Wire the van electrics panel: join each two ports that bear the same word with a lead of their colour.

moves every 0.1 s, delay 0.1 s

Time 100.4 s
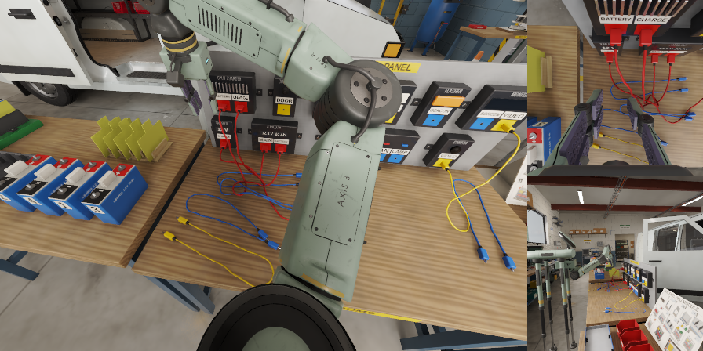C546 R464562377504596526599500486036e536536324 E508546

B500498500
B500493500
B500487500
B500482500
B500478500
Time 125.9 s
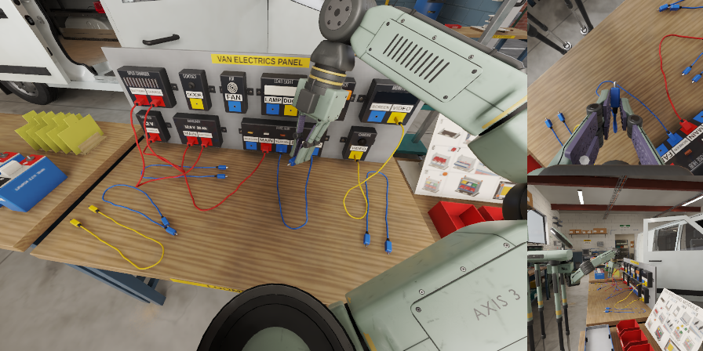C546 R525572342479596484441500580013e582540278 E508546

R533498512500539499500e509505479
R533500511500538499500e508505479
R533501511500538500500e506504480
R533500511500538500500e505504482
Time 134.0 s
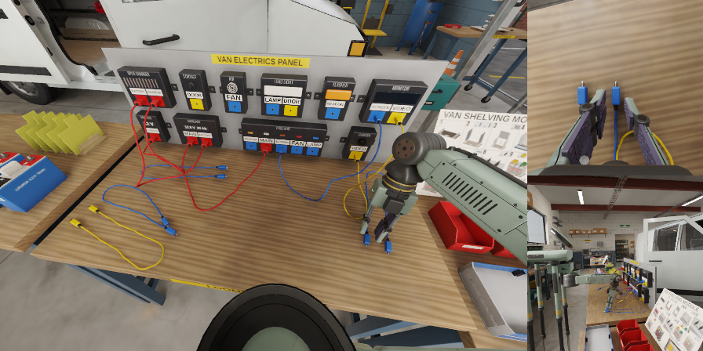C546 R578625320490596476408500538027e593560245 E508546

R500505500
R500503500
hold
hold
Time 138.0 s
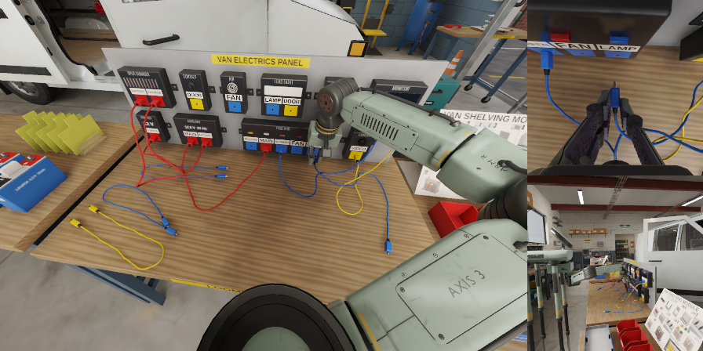C546 R547611381503597525599500487013e585551283 E508546

R502511507
R501504502500500500500
hold
hold
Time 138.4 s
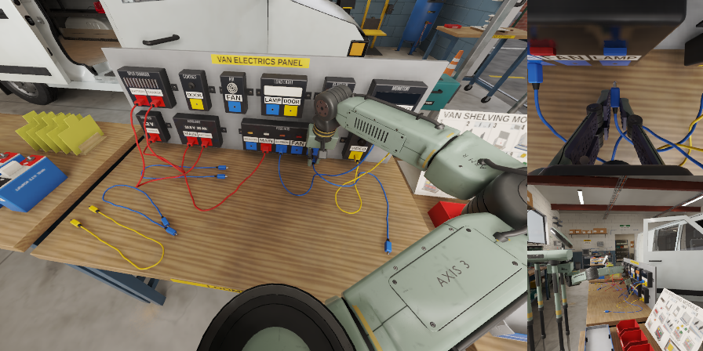C546 R547615384504597526599500486013e584553287 E508546

hold
hold
hold
hold
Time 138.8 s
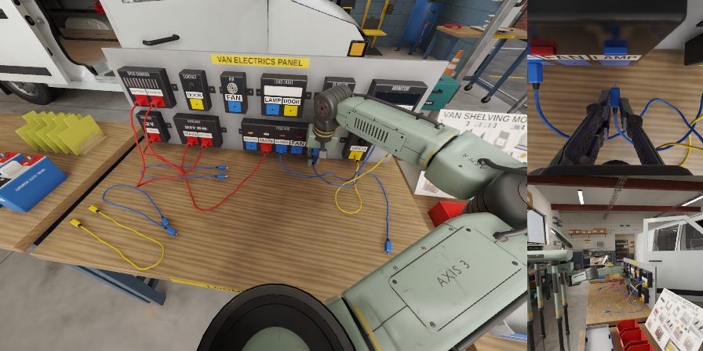C546 R547615384504597525599500486013e584553287 E508546

hold
R501500506
R502500512
R502500513
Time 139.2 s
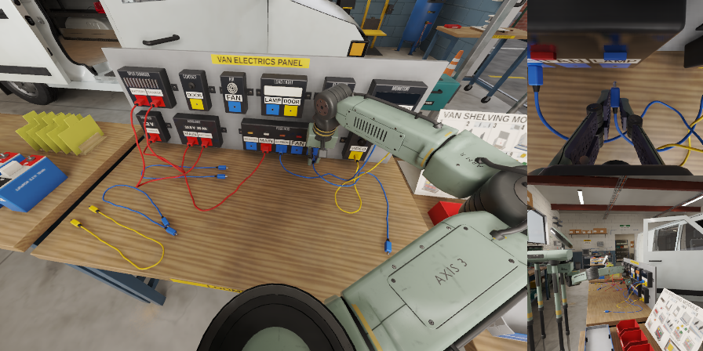C546 R548615385504597525599500486013e584553287 E508546

R502500511
R501500509
R501500507
R501500506501500500500
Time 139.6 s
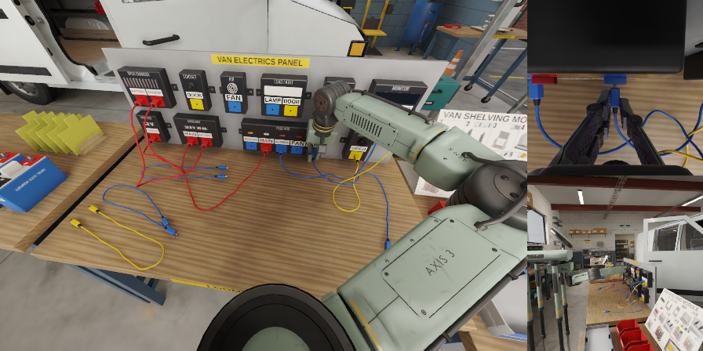C546 R548615390504597525599500486013e582555291 E508546

R501500506
R501500507501500500500e498498502
R501500508502500499500
R501500509
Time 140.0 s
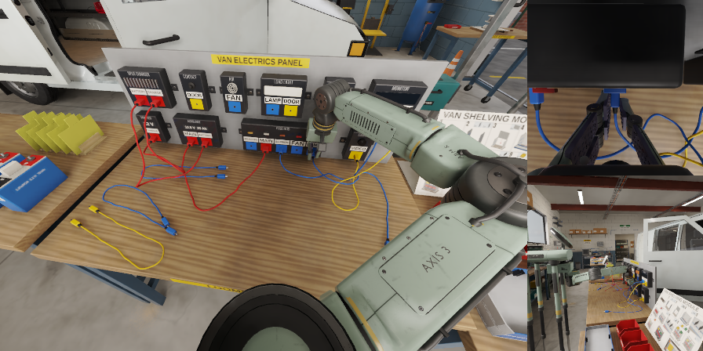C546 R549614392504597525599500486013e582555293 E508546

R502500509
R501500508503500500500
hold
hold
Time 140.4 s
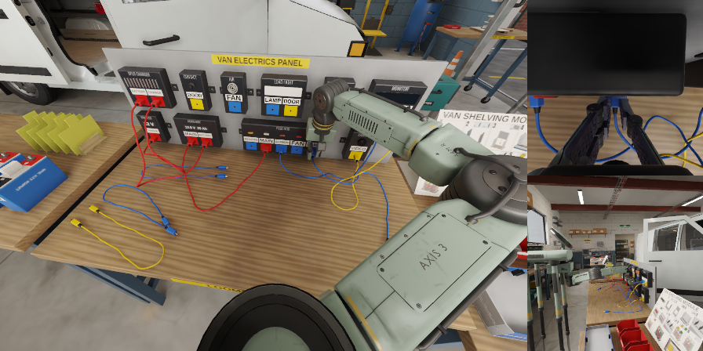C546 R549615393504597526599500486013e581555294 E508546

R501500504501500500500
R500500500500500500511
hold
hold
hold
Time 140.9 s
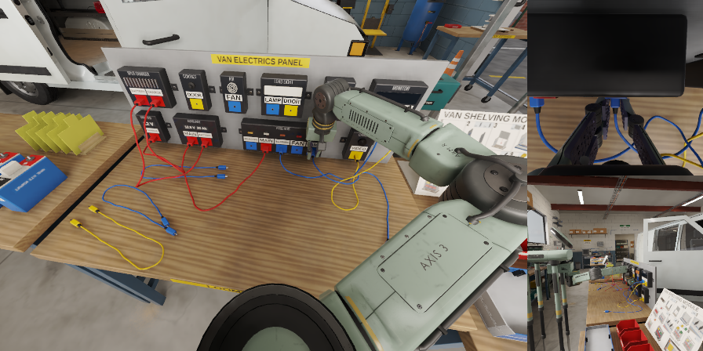C546 R549614393504597525599500486016e581555294 E508546

R500498498500500500512
R500488494
R498477488500501500500
R492473475500504500500
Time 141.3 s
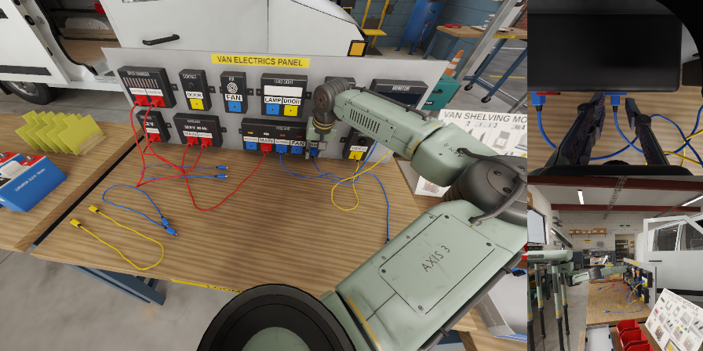C546 R549612392504597526599500486035e581554293 E508546

R483475466500509500500e506491481
R466483471500515500500e501502499
R450492483499520500500e490499520
R441498494499524500500e480500537
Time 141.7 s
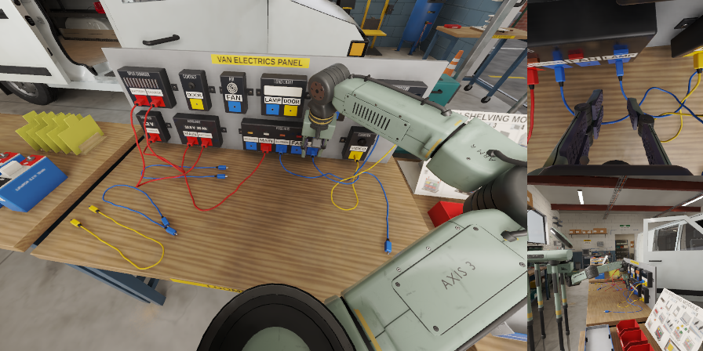C546 R540602380507596526596500472036e583550288 E508546

R440499498500527500500e472500545
R441500500500528501500e465493544
R441500501500529501500e458486542
R442500501500529500500e454487540
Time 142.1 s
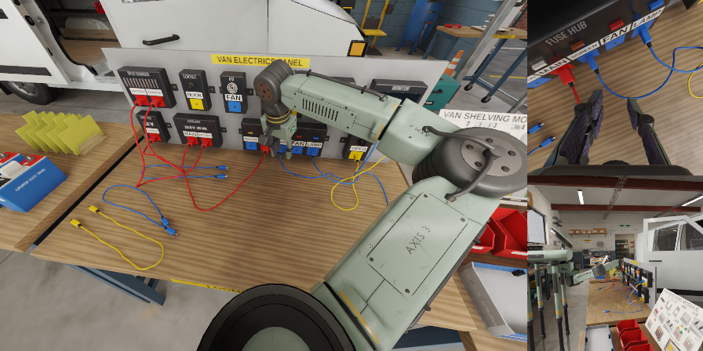C546 R514601378516596521578500438036e571549305 E508546

R443500501500529500500e452490537
R442500502500530501500e448493535
R441501502500529501500e446496531
R441503501500527500500e445500528
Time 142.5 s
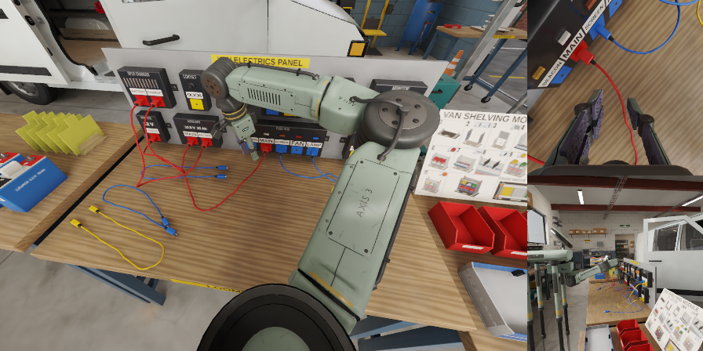C546 R489602379524597511544500410036e550544321 E508546

R443507501500525500500e447505524
R451516501501521500500e455511520
R462526501501516501500e467515515
R479529501501510501500
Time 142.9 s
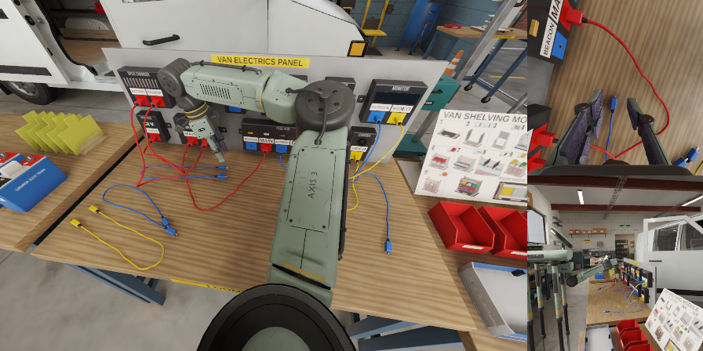C546 R465605379527596501508499400036e527546332 E508546

R494524500501505501500
R500514500
hold
R500500500500500500500
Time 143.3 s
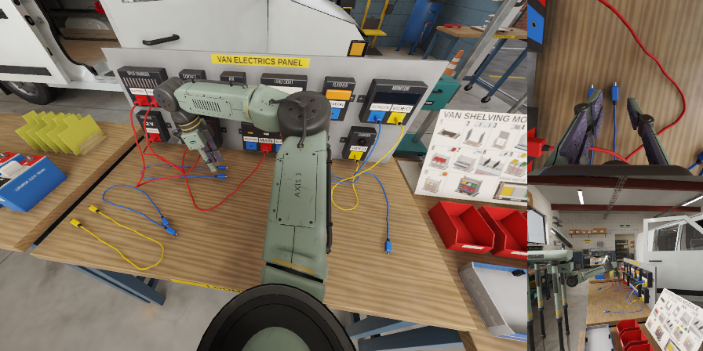C546 R459615379526597499497500400036e522551335 E508546

hold
R500501500500500500491
R501508501
R501515501
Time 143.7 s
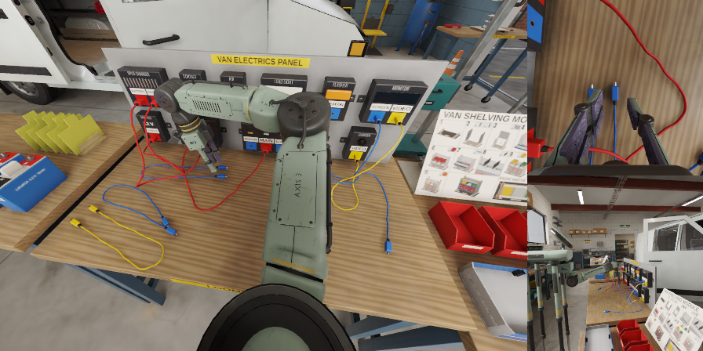C546 R459616379526597499497500400035e522552335 E508546

R501520500500501500500
R500521499e501508502
R500518500e499506502
R500513500e501505501
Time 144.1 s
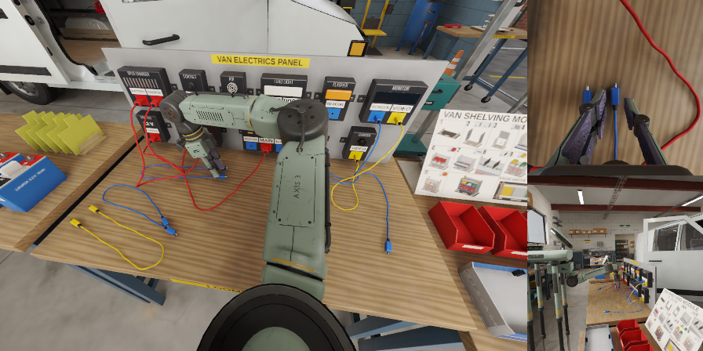C546 R460624379526597499496500400027e522555336 E508546

R500509500
R500506500
R500503500
R500502500
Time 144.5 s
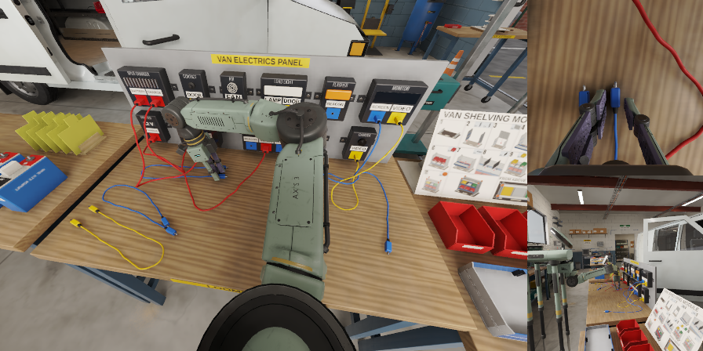C546 R460628379526597499496500400027e522557337 E508546

hold
R500500500500500500473
hold
hold
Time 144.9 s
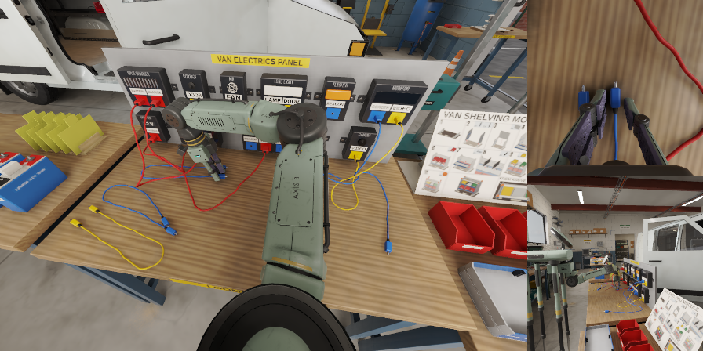C546 R460628380526597499496500400025e522557337 E508546

hold
hold
hold
hold
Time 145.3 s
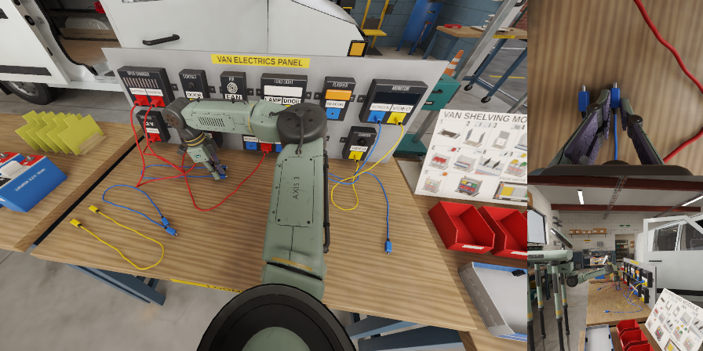C546 R460628380526597499496500400014e522557337 E508546

hold
hold
hold
R500488500500499500500
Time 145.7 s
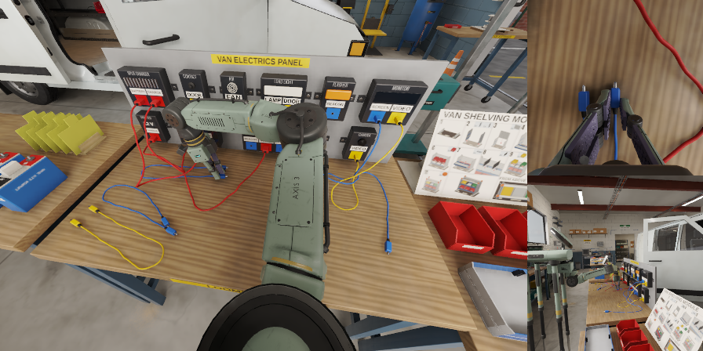C546 R460628380526597499496500400013e522557337 E508546

R501475500500497500500
R506464500500492500500e506480493
R515461499500487500500e515477489
R528464499500481500500e528480485
